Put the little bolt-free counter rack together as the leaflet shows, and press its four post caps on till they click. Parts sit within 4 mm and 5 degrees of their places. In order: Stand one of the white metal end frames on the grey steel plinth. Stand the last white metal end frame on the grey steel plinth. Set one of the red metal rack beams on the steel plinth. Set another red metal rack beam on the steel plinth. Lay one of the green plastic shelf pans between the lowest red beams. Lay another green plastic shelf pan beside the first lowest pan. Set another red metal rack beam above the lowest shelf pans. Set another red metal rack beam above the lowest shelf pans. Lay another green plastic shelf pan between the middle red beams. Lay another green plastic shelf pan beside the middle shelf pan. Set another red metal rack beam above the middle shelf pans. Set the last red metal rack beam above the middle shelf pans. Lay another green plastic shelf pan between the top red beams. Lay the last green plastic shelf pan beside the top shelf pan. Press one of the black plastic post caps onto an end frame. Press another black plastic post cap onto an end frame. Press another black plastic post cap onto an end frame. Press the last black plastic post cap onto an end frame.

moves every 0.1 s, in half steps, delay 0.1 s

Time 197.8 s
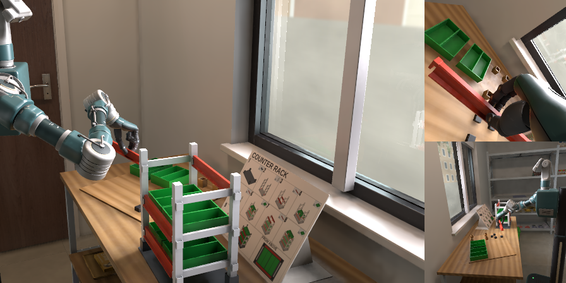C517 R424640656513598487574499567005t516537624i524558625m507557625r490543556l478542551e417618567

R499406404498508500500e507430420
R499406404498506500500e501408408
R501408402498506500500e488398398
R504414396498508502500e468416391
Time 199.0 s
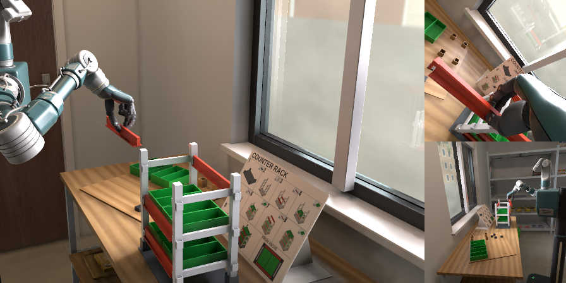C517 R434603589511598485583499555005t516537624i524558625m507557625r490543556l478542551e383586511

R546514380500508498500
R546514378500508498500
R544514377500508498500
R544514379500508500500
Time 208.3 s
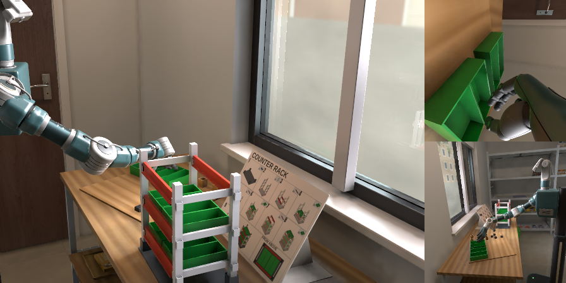C517 R460680710552564556427500568017t515531624i524563626m507562625r490540566l479539559e409630603

R496540500502500500500
R498538500e489504524
R498530500e495498520
R498514500
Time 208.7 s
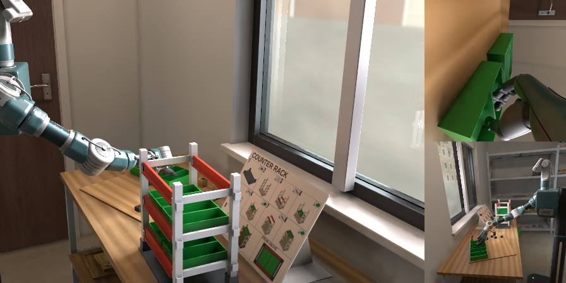C517 R460687711552564557427499568017t515531624i524563626m507562625r490540566l479539559e407632606

hold
hold
Rt500502500i500496500m500497500
Rt500504500i500493500m500495500
Rt500504500m500495500
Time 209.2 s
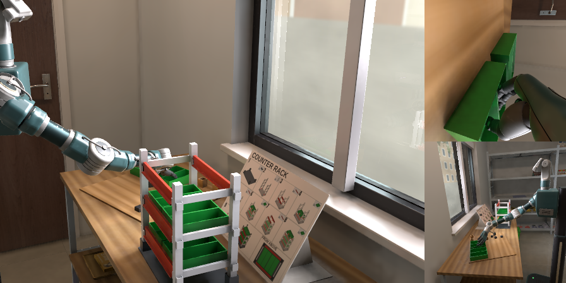C517 R460689710552564557427500568016t515531624i524562626m507562625r490540566l479539559e407632607

Rt500504500i499493499m500494500
Rt500504500i500493499m500494500
Rt500504500m500494500
Rt500504500i499500500
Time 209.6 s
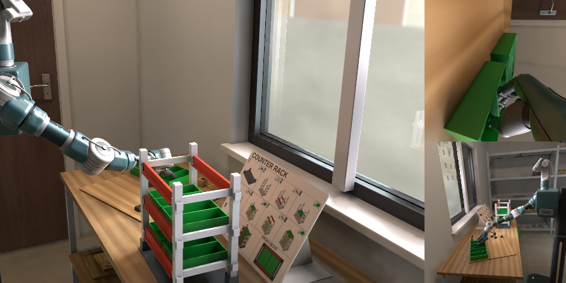C517 R460689710552564557427500568003t515536624i524554626m507555626r490540566l479539559e407632607

Rt500505498i499498499m499498498
Rt501511496i498495498m499496497r500500497l500500498
Rt502516494i498492497m499493496l501500497
R498496500t502514495r500500497
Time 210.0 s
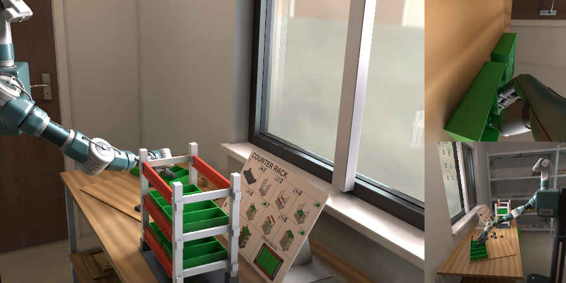C517 R460689710552564557427500568000t515538624i524553625m506553625r490540564l478539558e407632607

R498480500t501515495i498492497m499492496r500500497l501501498
R498464500r500500497l501500498
R498456500r500500497l500500498
R496460500
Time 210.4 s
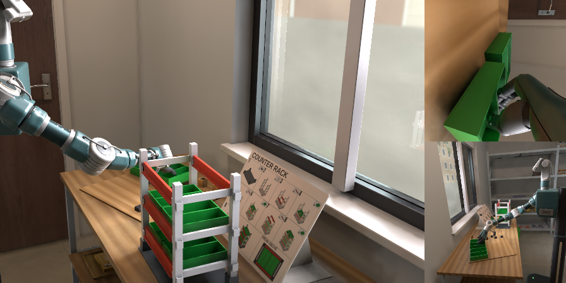C517 R460684710552564557427500568000t515538624i523552625m506552625r490540561l479540555e408631605

R496472502r500501497l500500498
hold
Rr500501498l500501498
hold
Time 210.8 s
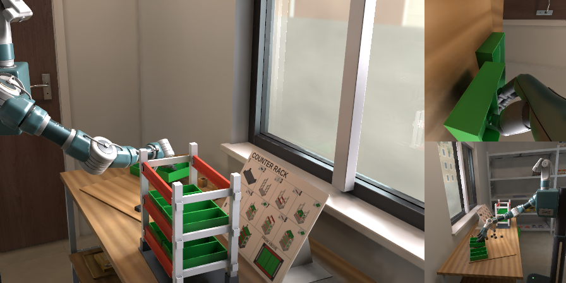C517 R460680710552564556427500568000t515538624i523552625m506552625r490541558l479540552e410629602

R498496498m500493497r499501499l500501499
R501482484
R503464464500502500500
R508438436500504500500m499493496r500501499l500501499
R511420416500504500500e528468399
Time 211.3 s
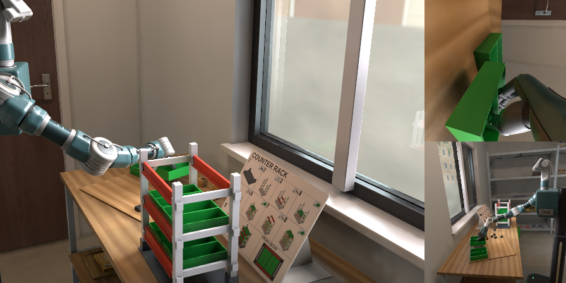C517 R461676707552564556427500568000t515538624i523552625m507552626r490541557l478541552e412628597

R513406404500506500500e526456391
R513404400500506500500e518454395
R513402400500506500500e509456402
R513402402500504502500e503454408
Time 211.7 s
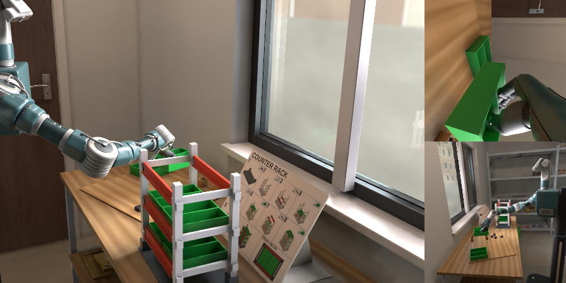C517 R464659688555564554430500571000t515538624i523552625m506552625r490542556l478542551e417620575

R513402402500504502500
R513402400500506500500
R513404400500506500500
R515402402500506500500
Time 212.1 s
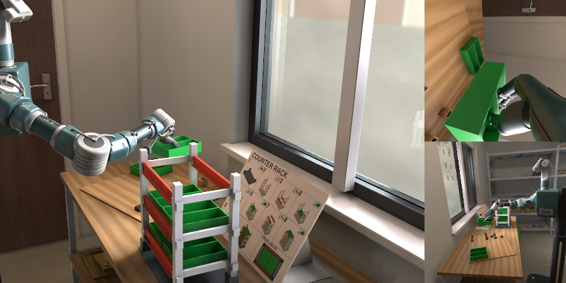C517 R467639667556564552433499574000t515538624i523552625m506552625r490542556l478542551e416611556

R515402402498506500500e484450435
R515402400498506500500e480448437
R516408394500506500500e474454439
R516416390500506502500e470462443
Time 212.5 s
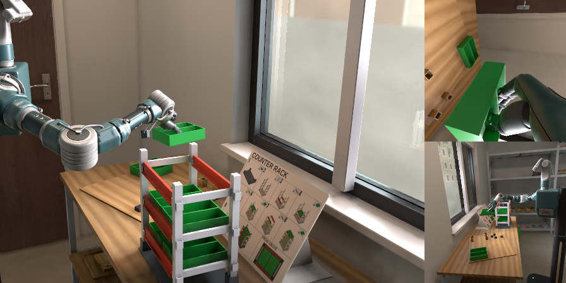C517 R471619646559565549436500577000t515538624i523552625m506552625r490542556l478542551e412601542

R516430382500506502500e466468445
R518442377500506500500e464472449
R519458371500506500500
R519472369500508500500
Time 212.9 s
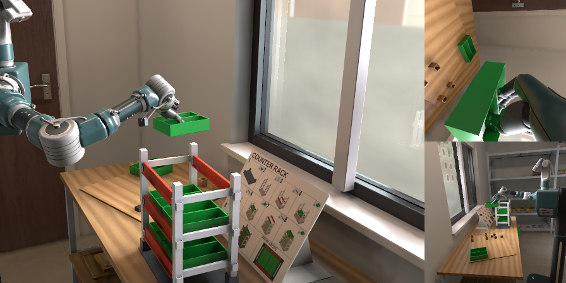C517 R475605621560565546440499580000t515538624i523552625m506552625r490542556l478542551e405594530

R519490367498508500500
R519500367498508500500
R519506367500508500500e465488469
R519508367500508502500e469488475
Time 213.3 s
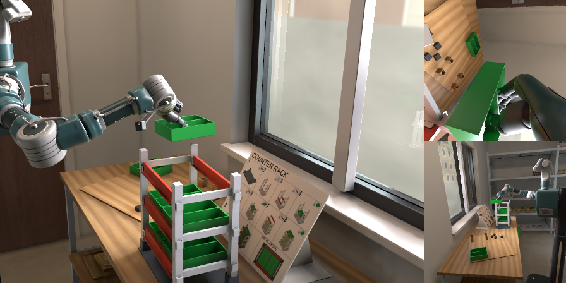C517 R480602593563565543444499583000t515538624i523552625m506552625r490542556l478542551e396592521

R519508365498508500500e481488483
R519508367498508500500
R519508367500508500500
R516510372498508502500
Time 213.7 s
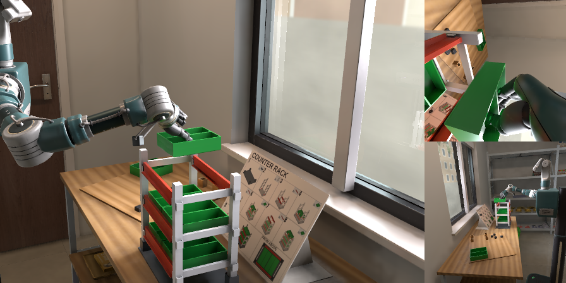C517 R486604561565565539449499586000t515538624i523552625m506552625r490542556l478542551e391590516

R514514394t500514495r500501499
R511522422496504504500
R510530454496502506500
R505530478496502508500
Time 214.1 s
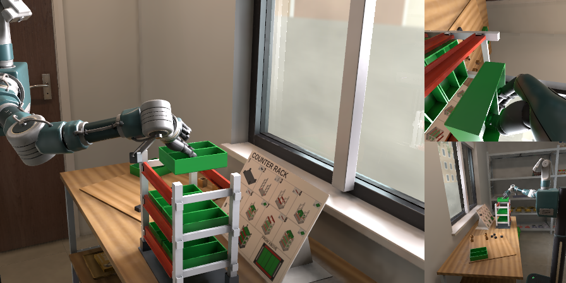C517 R489607541565566537452499588000t515538624i523552625m506552625r490543556l478542551e394589518

R502520494
hold
hold
R494498504498500500500
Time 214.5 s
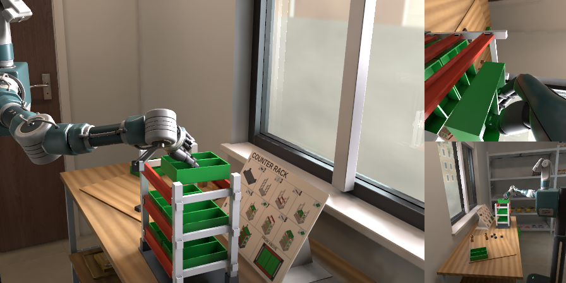C517 R490612537563569535453498588000t515538624i523552625m506552625r490543555l478542551e397589521

hold
hold
R498504500500500504500
R498512498500500506500
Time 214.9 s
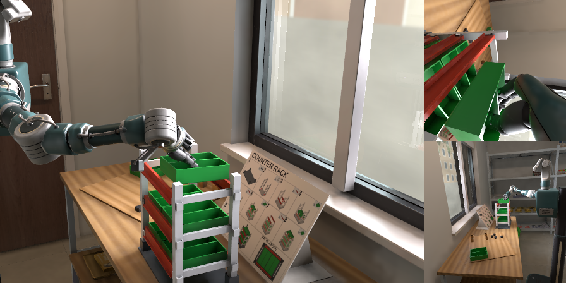C517 R490612538563570535453499588000t515538624i523552625m506552625r490543555l478542551e397589521

R498518500
R498520502500500502500
R500514504
R502506506
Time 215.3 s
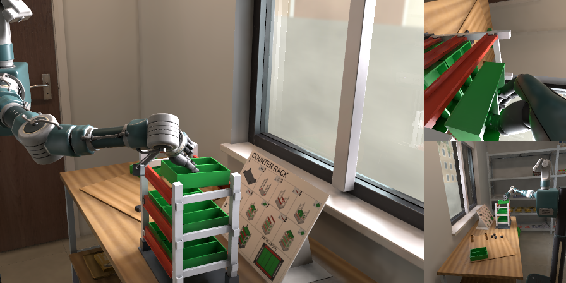C517 R491615537561571535453497588000t515538624i523552625m506552625r490543555l478542551e399590522

R498506504502500494500
R492512502504500490500
R490518500504500490500e488510490
R494520502e496504496
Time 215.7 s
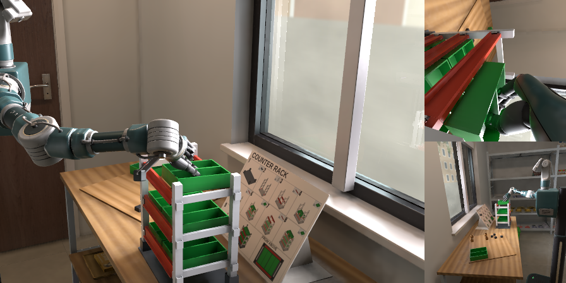C517 R491618537563569536452497588000t515538624i523552625m506552625r490543555l478542551e398592522

R494520502
R494518502500500498500
hold
hold
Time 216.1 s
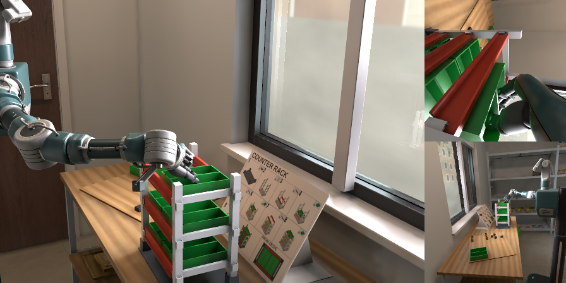C517 R491622537564567537452497588000t515538624i523552625m506552625r490543555l478542551e396593520

R496502504500500500500
hold
hold
Rm499494498
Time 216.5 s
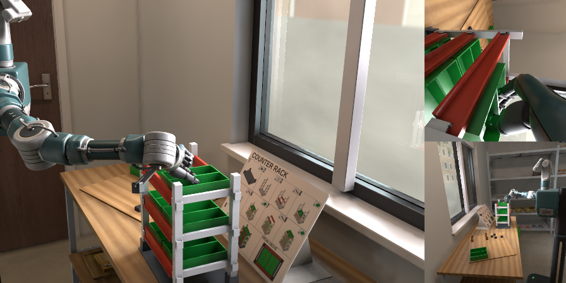C517 R490623537565566537452497588000t514538624i523552625m506552625r490543555l478542551e396593520

Rt501513495i499493497m499495498
Rt500506498i500497499m500497499
R496502502t500499500i500501500m501500500
R496504502m501501500
Rt500499500i500502500m500502500
R498488504t500498500i500502500m500502499
